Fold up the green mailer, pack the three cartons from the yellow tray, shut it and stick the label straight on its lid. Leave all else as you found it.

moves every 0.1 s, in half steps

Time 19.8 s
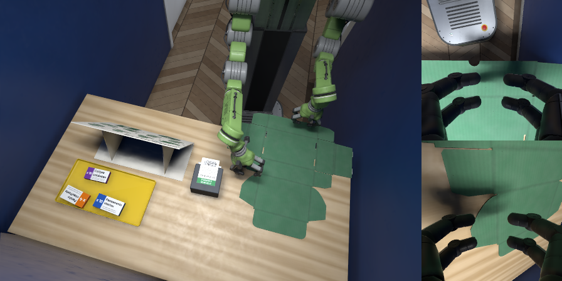C564 R548758341541587475585453477041t518471631i518528631m482529631r482471631e530711433 L614761405503600509597499474028t518522630i518478631m482478630r482522630e634713472

L501500503
hold
R494510487 L497518501
R484532460500498500500 L490552497500498500500
R479548444 L490564494
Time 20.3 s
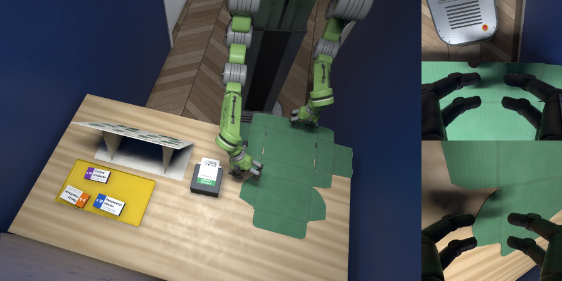C564 R546762336542587475585453478041t518471631i518529631m482529631r482471631e529710429 L613768405503599510597499475028t518522630i518478631m482478630r482522630e633715471

R481550445500498500500 L494550494499498502500
R486536464 L498532499
R494516487 L501524503
L501518505
hold
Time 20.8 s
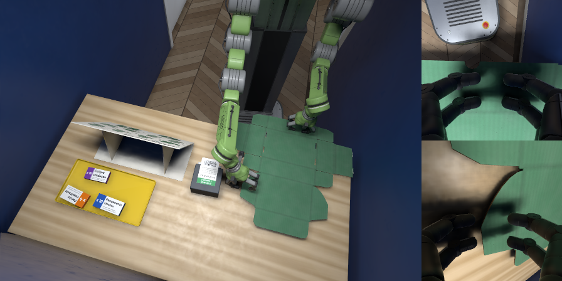C564 R544768329542587475586453479041t518471631i518529631m482529631r482471631e527708421 L613775404502600510597500476028t518522630i518478631m482478630r482522630e633719471

R502498501 L501504503
hold
Lm500500501
Lr500500501
hold
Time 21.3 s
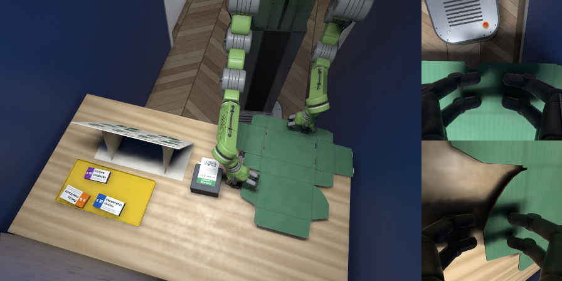C564 R544769329542587475586453478041t518471631i518529631m482529631r482471631e527708421 L613775404502600509597500476028t518522630i518478631m482478631r482522631e634719472

hold
R503498502t500503500i500498500m500497500r500503500 L501502503
R518498497498500492500t500503499i500496499m500496499r500503499
R532496493495500481500t500506497i500490496m500491496r500509497
R532492493491500467500t500500499i500497499m500497499r500502499
R524490495491500464500t500499501i500502501m500502501r500499501 L499498502
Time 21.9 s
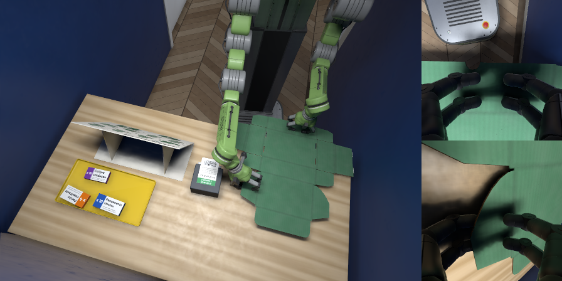C564 R549768327552581473579442480030t518476629i518522629m482522629r482477629e527709421 L613776404502600509597500476028t518522630i518478631m482478631r482522631e634720472

R510492499493500475500 L499484502
L498468496497500501500m500499500
L486460476476500505500
R502500501498500499500t500503500i500497500m500497500r500503500 L470462452454500512500
Rt500506500i500495500m500495500r500505500 L459468439437500517500
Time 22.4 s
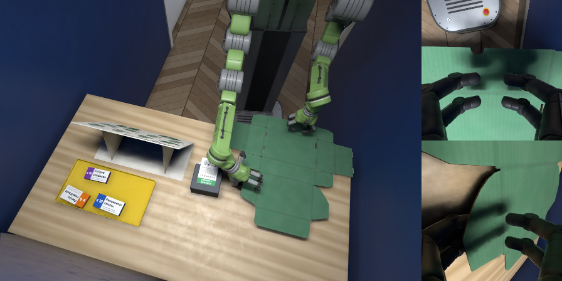C564 R551767327561574471572433482034t518475631i518525631m482525630r482474631e525710421 L610769398499600494597500476028t518522630i518478631m482478631r482522631e635720474

Ri500495500 L457472431429500519500
R501500503i500495500m500495500r500505500 L460478429423500520500m500501500
Ri500495500m500495500r500505500 L467486433422500519500
Rt500502500i500495500m500495500r500505500 L473494438425500517500
R502498501t500503500i500495500m500495500r500505500 L477502445435500516500
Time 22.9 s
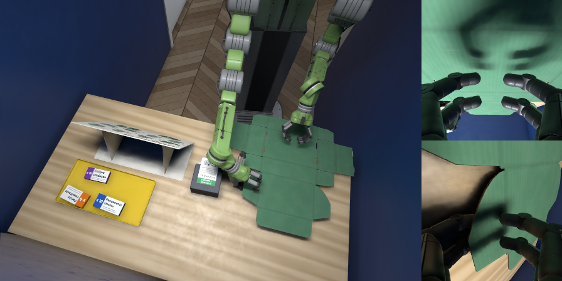C564 R551767327561573470572433482021t518481631i518517631m482518630r482481631e525710421 L600764379485575436597500476028t518522630i518478631m482478631r482522631e642727488

Rt500503500i500495500m500495500r500499500 L484518460459500511500
Rt500504500i500495500m500495500r500498500 L491534476481500505500
Rt500504500i500495500m500495500 L496536491
Rt500499500i500495500m500495500 L498530499
R501500503t500498499i500495500m500495500 L502520504
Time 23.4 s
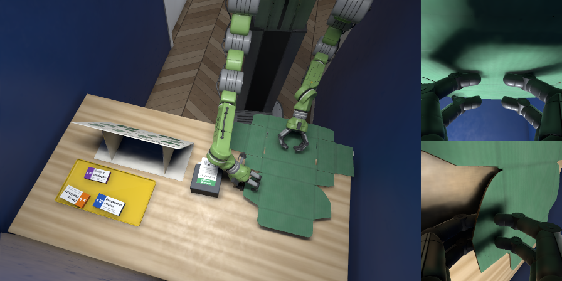C564 R551767327561573470572433482010t518484632i518510631m482510631r482481631e525710421 L597769372481561423597500476027t518522630i518479630m482478631r482522631e643729489

Ri500495500m500495500
Ri500496500m500495500 Lt500500501
Rt500511494i500490493m500490493r500512494
R500500500t500519489i500482485m500481484r500523486
Rt500522485i500477479m500476478r500528480 Li500499502
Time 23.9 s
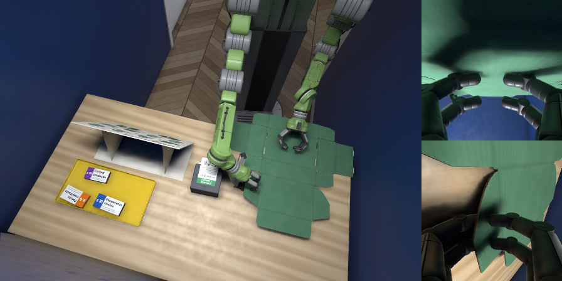C564 R551768327561573470572433482002t518486630i518503628m482504628r482485629e525710421 L597769372481561423597500476027t518521630i518478630m482478631r482522631e643729489

Rt500519487m500479483r500524482
Rt500516489r500522485 Lt500501502
hold
Rt500515490
R497496501499500502500i500476479 Lt500502502
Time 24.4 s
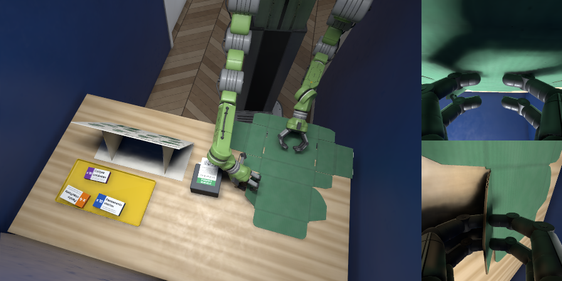C564 R551767327562573470571432482000t518489628i518504628m482503628r482488628e525710421 L597769372481561423597500476027t518521630i518478630m482478631r482522631e643729489

R499482509485500503500 Li500499503
R500468516470502504500
R500458523461502503500 Lt500503502
R502456524460500505500
R504458525461498503500
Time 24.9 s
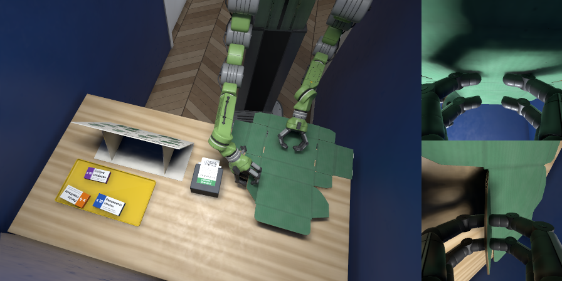C564 R552758331559564451573432500000t518489629i518503628m482503628r482488628e527718435 L597769372481561423597500476027t518521631i518479630m482478631r482522631e643729489

R505460524461496500500 L503516502
R504462525461494500500
R505462528461494500500 Lt501503501
R505466531462494499500i500476477
R505468531463492497500
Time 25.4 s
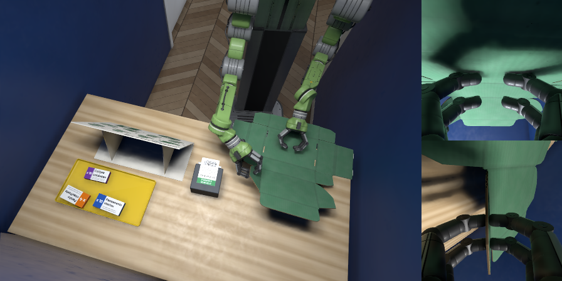C564 R553749337562543435572436527000t518489629i518503629m482503628r482488628e529725452 L597769372481561423597500476027t519522630i518479630m482478631r482522631e643729489

R505472531463490497500 Li500497503
R506474534463488497500
R508476535463488497500 Li500496503
R508478535463486497500
R507480536465484496500
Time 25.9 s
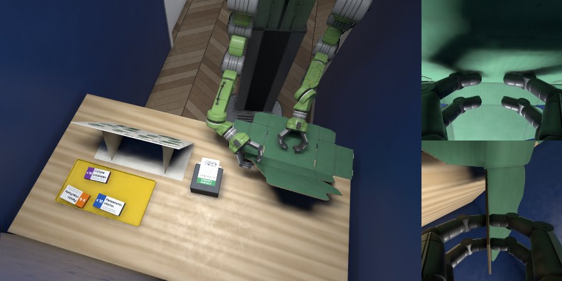C564 R554741345571519432566448554000t518489629i518503629m482503628r482488628e531729462 L597769372481561423597500476027t519522630i518479630m482478631r482522631e643729489

R508482537467482497500 Lt500503503
R510486538467480497500t500514491i500476476 Li500495503
R510488538467480497500
R510492538467478497500 Lt499503503
R511496537469478498500
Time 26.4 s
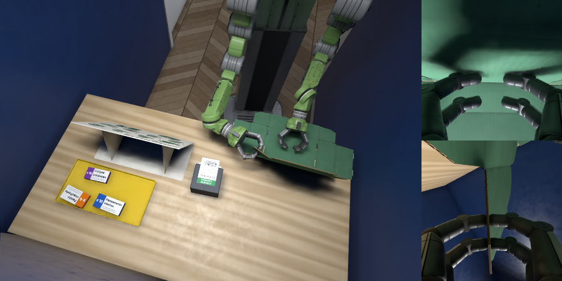C564 R556737355582498442554468578000t518489629i518503629m482503628r482488628e531732464 L597769372481561423597500476027t518522631i518479630m482478631r482522631e643729489

R512500535469476501500 Li500495503
R512500535469476501500
R511504537471474502500 Li500494503
R513506538472474505500
R514508536472474505500i500476475m500479482r500521486
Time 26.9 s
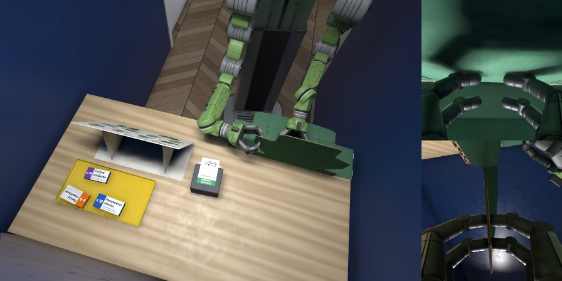C564 R558735365592488462538494592000t518488628i518503628m482503628r482488628e529732460 L597769372481561423597500476027t518522631i518479630m482478631r482522631e643729489

R514512536474474506500 Lt500502502
R515514539473474507500 Lt500502501
R516518540471474511500 Lt501502501i500494503
R517522542470476512500
R519528543469476514500 Li500493503
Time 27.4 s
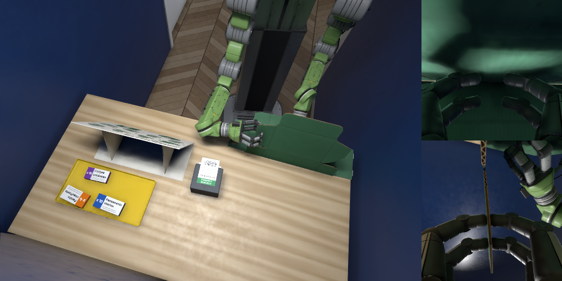C564 R561736375598488484519525595000t518488628i518503628m482503629r482488628e527732456 L597769372481561423597500476029t519522631i518478631m482478631r482522631e643729489

R518532545470476515500
R518536545470478515500t500516489i500478480m500478480r500522483
R517540542471478518500 Lt500501500i500495502
R516544540470480520500 L503518502503500499500
R516548537470482520500
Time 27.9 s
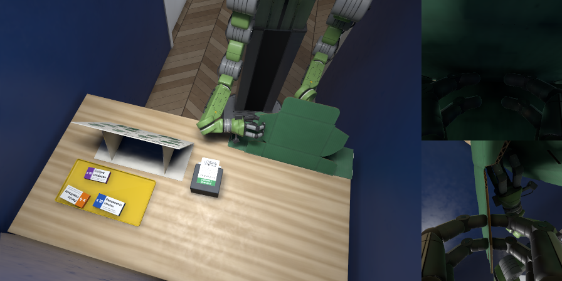C564 R564742388600501501499555584000t518489628i518503629m482503629r482488628e528732458 L597769372481560423597500476030t519523631i518477631m482478631r482522631e643729489

R514552536473484519500 Li500496502
R510540519484490512500
R505524503497494505500 L503516502
hold
R502514492509498501500 Li500497502
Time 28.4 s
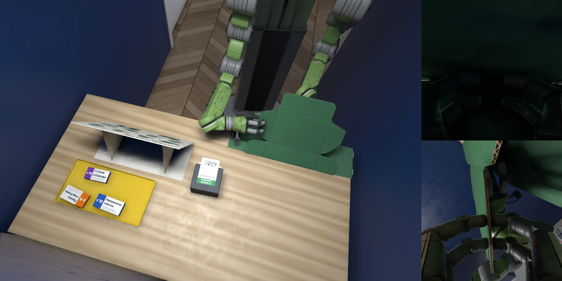C564 R565746392600508505491565576000t518489628i518503629m482504629r482489628e529733461 L597769372481560423597500476030t519523631i518477631m482478631r482522631e643729489

R499502478517504494500
R495490465527510486500 Lt500500501
R492484454534514481500
R491480451537518480500
R489484447540520479500 Li500498501
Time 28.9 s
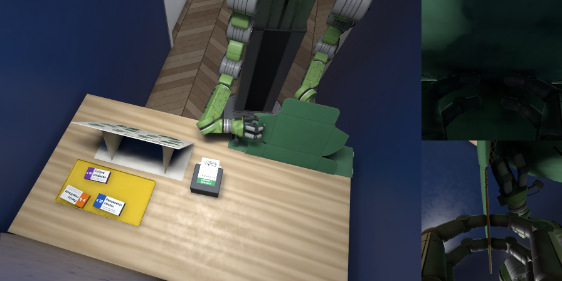C564 R563740384600494493509547588000t518489628i518503629m482503628r482488628e528733459 L597769372481560423597500476030t519523631i518477631m482478631r482522631e643729489

R490488446542520480500
R490492446542520483500 Lt500499500
R489496447541522485500 Li500499501
R489500447541522485500
R489504447543520486500
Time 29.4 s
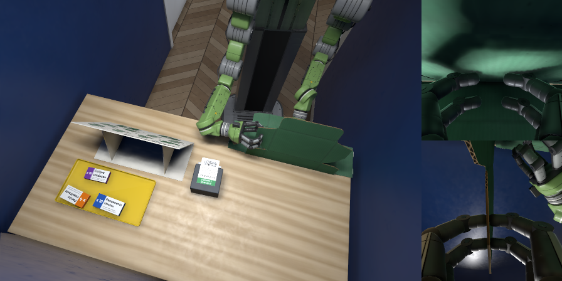C564 R560735370595486471531512594000t518489628i518503629m482503628r482488628e528733458 L597769372481561423597500476029t519522631i518476631m482478631r482522631e643729489

R487506446545518487500 Li500500501
R487508446545516489500
R488512449543514490500
R488514454540512491500
R489516459536510493500 Li500501501
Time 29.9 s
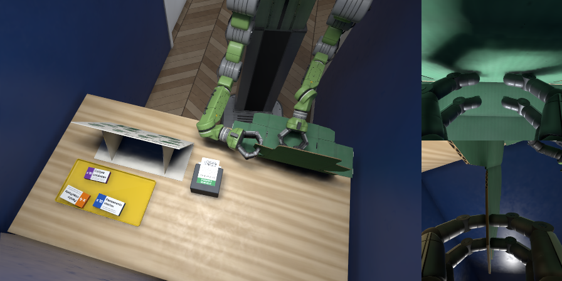C564 R557736357589491456541476588000t518489629i518503629m482503628r482488628e527732456 L597769372481561423597500476029t519522631i518476631m482478631r482522631e643729489

R489518463534510494500
R491518467529508494500
R491516472525508496500t500512492i500482486m500483486r500517488 Lt499500500i500502501
R494512483517506498500t500504498i500493496m500493496r500507497
Rt500499500i500499500m500501500r500500501
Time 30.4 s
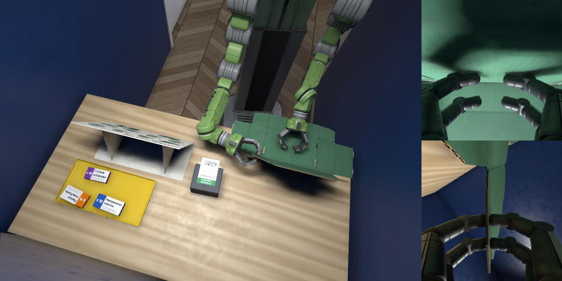C564 R555739350587497451544458579000t518489629i518503629m482503629r482488629e526730452 L597769372481561423597501476028t518522631i518477630m482478631r482522631e643729489

Rt500498500i500501500r500499500
Rt500498500i500502500m500502500r500498500 Lt501500500
Rt500498500i500502500m500503500r500498499
R502502501500500500500t500496500i500507500m500507500r500495499 Li500501502
Rt500497501i500510501m500510501r500494500
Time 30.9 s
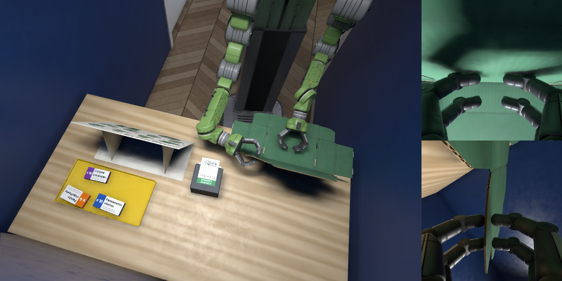C564 R555739350587497450544457579009t518484629i518509629m482509629r482483629e526731453 L597769372481561423597501476028t518522630i518478630m482478631r482522631e643729489

Rt500499501r500496501
Rm500505501
hold
Rm500501501r500501501
Rr500503501
Ri500501500
hold
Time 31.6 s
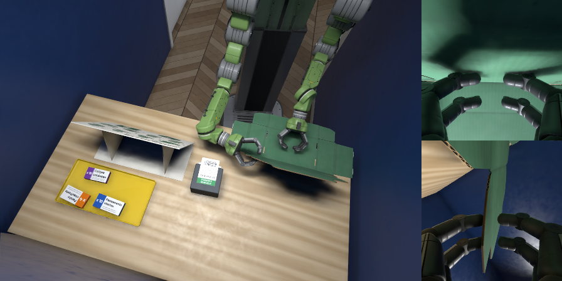C564 R555739350587497450544457579016t518484630i518516630m482516631r482483631e526731453 L597769372481561423597501476028t519522630i518478631m482478631r482522631e643729489

Rr500502500 Lt500501501
hold
hold
hold
R503500499
R504500498
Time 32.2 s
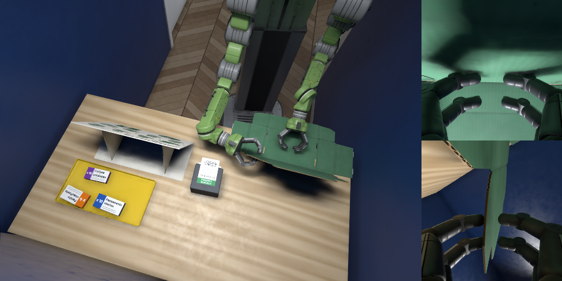C564 R555739350587497450544457579016t518484630i518516630m482516631r482484631e526731453 L597769372481561423597501476028t518522630i518478631m482478631r482522631e643729489

hold
R503500499
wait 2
R486498513501512505500t500494500i500506500m500506500r500494500
R468494523503524511500t500488502i500511500m500512500r500488500 L507512504t500504501i500497501m500497500r500503499
R461492528504530514500t500485502i500516501m500516501r500484501 L507496508t500511503i500491502m500491500r500508500
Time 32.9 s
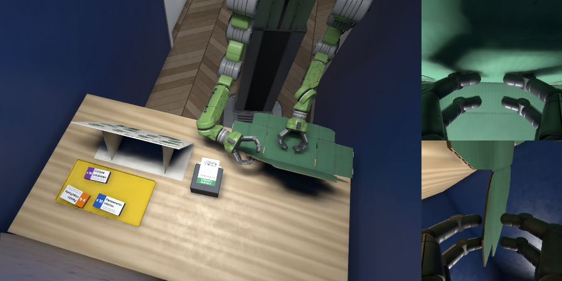C564 R552739351582501443552458575027t518478631i518521630m482521631r482479631e528731458 L597769372481561423597501476028t518522630i518478631m482478631r482523631e643729489

R463490527508528514500t500486507i500517509m500518509r500483509 L506478513t500517505i500483506m500486505r500513505
R476486530534518508500t500488510i500514511m500514511r500486511 L506458513t500522510i500477513m500483513r500516513
R490482533564506500500 L506452513501504498500t500517513i500485512m500486513r500514513
R495480532579500495500m500503503 L514462512507522483500t500512509i500485508m500483509r500517509
R496482530584500495500t500498501 L521474512511542469500t500511504i500487503m500483504r500518504
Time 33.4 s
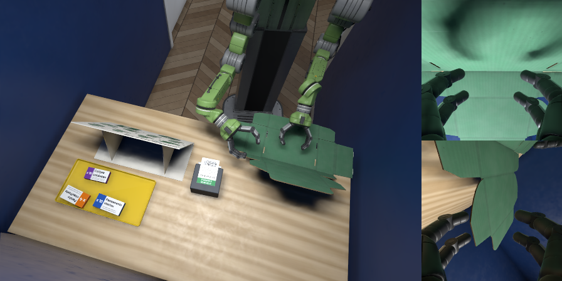C564 R546736359574529440563438547064t518461642i518540641m482540642r482460642e531729466 L599761375479564426595496470082t519550645i518452645m482454645r482545645e643727492

R496484530584500495500t501500500 L522480510513554461500t500512501i500485501m500483501r500518501
R499486530583498497500t500500499 L521482512516556461500t500510500m500489500r500511500
R509492524571500509500t500499500 L515482513516556461500t500506500
R523502516557500526500t500499500 L513486517516556461500i500498500r500502500
R543516506539498548500 L511490518516554461500
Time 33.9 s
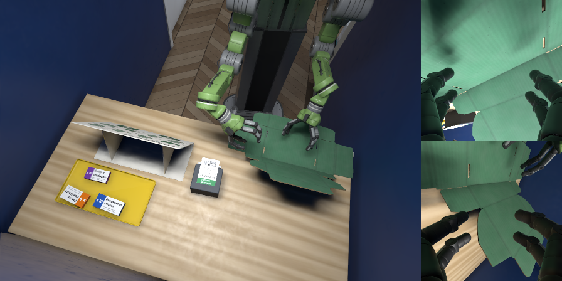C564 R547735366570564469568426499064t518460642i518540642m482540642r482460642e527719455 L603756379473581447564474428110t519563647i518437646m482437646r482562646e636726485

R557526498525496565500 L509492521517554459500
R564530493518496573500 L504494525515554458500
R564532493515498574500 L503496527514556460500
R564534493513498573500 L502500533517556459500
R560534493514496568500 L500502532517550463500
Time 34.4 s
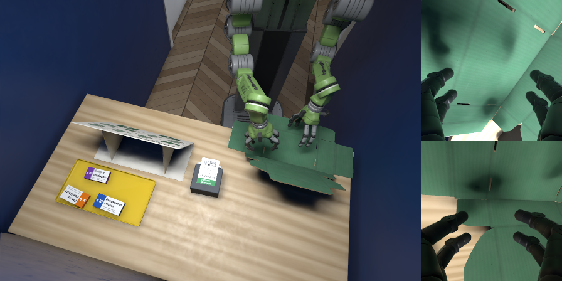C564 R560743365524595483596474492065t519460642i518540642m482540642r482460642e539714445 L604756385483593468517470406110t519563647i518437646m482437646r482563646e634724474

R537520496507498543500 L500502521510532475500
R513506501502500517500
R500500504
hold
L498500503
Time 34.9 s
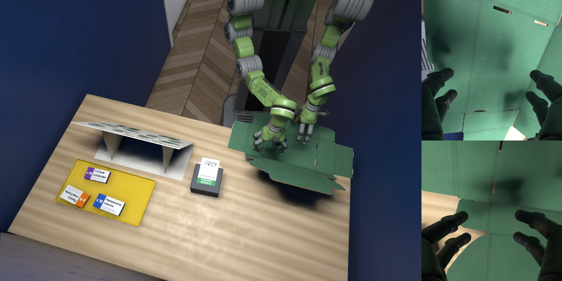C564 R565747364499599488600500492065t519460642i518540642m482540642r482460642e544712441 L605756389491597476495475403110t519563647i518437646m482437646r482563646e634723472

hold
hold
R497498501 L499500502
L499500502
hold
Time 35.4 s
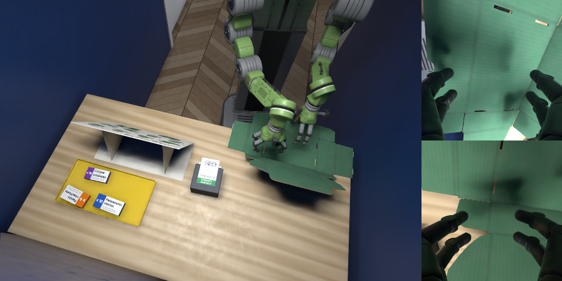C564 R565747364499599488600500492065t519460642i518540642m482540642r482460642e544712441 L605756389491597476495475403110t519563647i518437646m482437646r482563646e634723472

hold
R501500503
R501494503 L499494502
R501480503e500478500 L499482502e499480497
R499464502e500460500 L501464503e498462499
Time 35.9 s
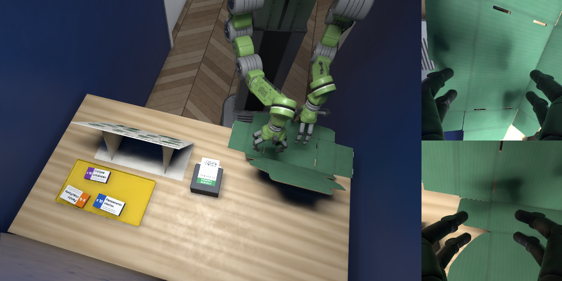C564 R565744364499599488600500492065t519460642i518540642m482540642r482460642e544710441 L604754389491597476495475403110t519563647i518437646m482437646r482563646e634722472

R499454502e500450500 L501452503500500500500e499450497
R498454503e500454500 L501454503e499452497
R499460502e501462498 L499462502e499460497
R499478502e501478498 L499478502e499478497
Le499492497
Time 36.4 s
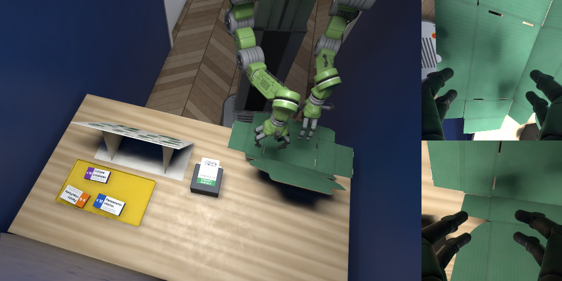C564 R565736365499599488600500492065t519460642i518540642m482540642r482460642e544700441 L605745389491597476495476403110t519563647i518437646m482437646r482563646e634711472

hold
hold
hold
B499502499
B495509494
B489521486
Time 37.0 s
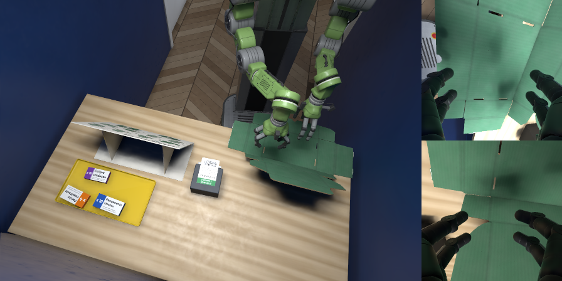C564 R565736365499599488600500492065t519460642i518540642m482540642r482460642e545700442 L605745389491597476494476403110t519563647i518437646m482437646r482563646e635711473

B482534478
B476545471
B472552467
B471555465
B472553466
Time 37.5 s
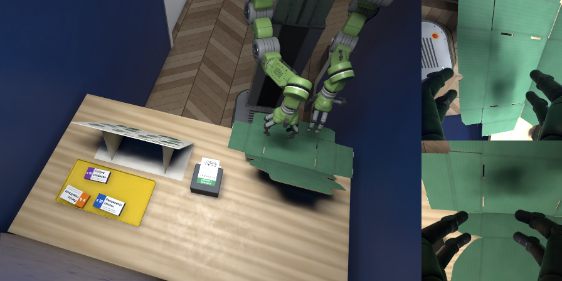C564 R577735379498599488598500482065t519460642i518540642m482540642r482460642e564700457 L619745399488597477484475404110t519563647i518437646m482437646r482563646e657711478

B476546470
R495502497 B481536476
B487524484
hold
hold
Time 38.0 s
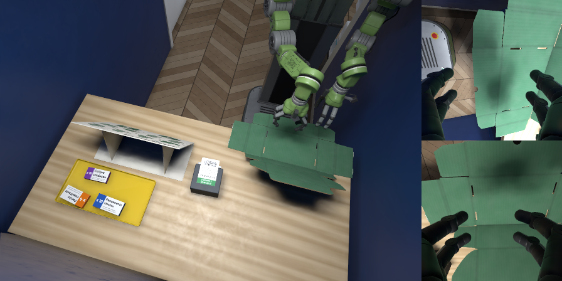C564 R586735387497599488597500474065t519460642i518540642m482540642r482460642e578700466 L629745404486597478477475406110t519563647i518437646m482437646r482563646e672711480

hold
hold
hold
hold
hold
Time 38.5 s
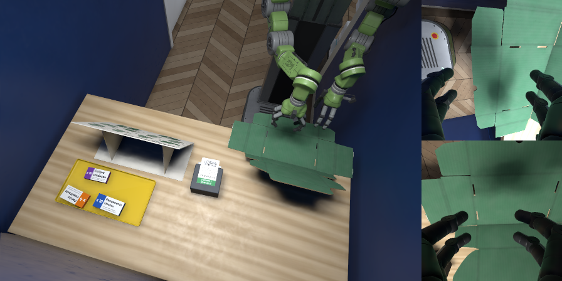C564 R585736387497599488597500474065t519460642i518540642m482540642r482460642e578700466 L628745404487597478477476406110t519563647i518437646m482437646r482563646e672711480

hold
hold
hold
R500536479 L494524499
R506574457 L490550497497500501500
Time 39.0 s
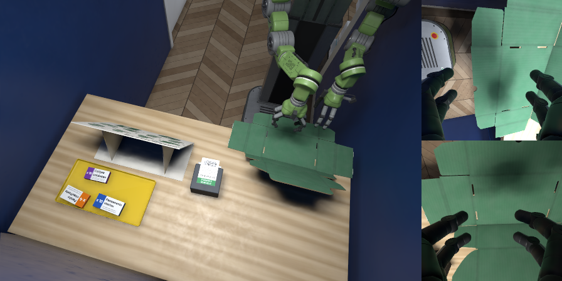C564 R585738385497599488597500474065t519460642i518540642m482540642r482460642e578701465 L628746403487597478477475406110t519563647i518437646m482437646r482563646e672712480

R509594445 L489564496
R509594445 L488562493496500500500
R506592450497498501500 L487562495496500500500
R505586459 L489562496495500501500
R502572476 L492562498
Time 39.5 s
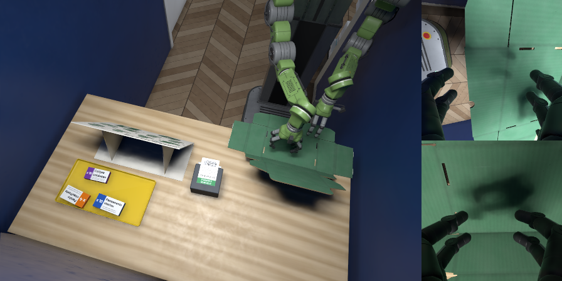C564 R587762372497599490597500475065t519460642i518540642m482540642r482460642e580704455 L625763401487596475477473406110t519563647i518437646m482437646r482563646e673716481

R501560494 L496558495496498502500
R501548503 L494536478
R501538503 L490506462497500501500
R498532503i500501501 L488478461501500498500
L490462469506500497500
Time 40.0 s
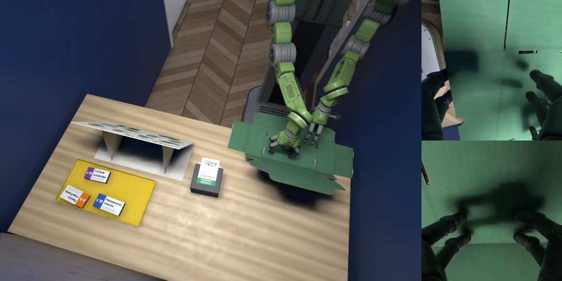C564 R587770370497599488597500475065t519458641i518539640m482540642r482460642e580705453 L623770396487596474478472407112t519563647i518436646m482435646r482563646e670718477

L489450471515502497500
Rt499502502i500502503 L488446465521502496500i500504501m500505502
R499530506 L485448454524500495500i500506502m500507502
Ri500503503 L483456446522500494500i500508502m500509503
Rt499502502i500503503 L481464438516500496500i500509503m500510503
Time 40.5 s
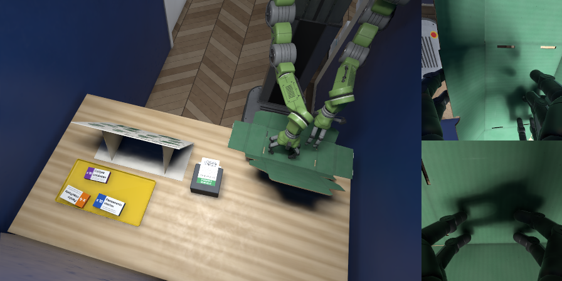C564 R587770370496599488597500474065t519458641i518539641m482540642r482460642e580705453 L621758388490599491476488404115t519563647i518432645m482431645r482563646e661712460

Ri500504503 L479474432i500510503m500511503
Rt499503502 L480482431495500501500m500511503
Ri500504503 L484490433485498503500i500508502m500510502
L486500441481498505500
Ri500504503 L489506452484498504500
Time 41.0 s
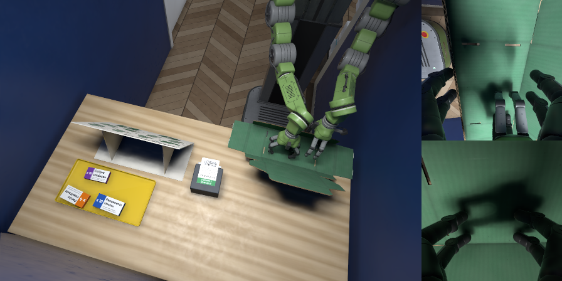C564 R587770370496599489597500474064t519459642i518539641m482540642r482460642e580705453 L616755372490599487476484404110t519563647i518437647m482438647r482563646e656708447

Ri500505503 L498502492497500501500
L509500533514500496500i500506501
L513516554522502494500
L513538554525502493500m500502500
Ri500506503 L509556540525502493500i500501500m500501500
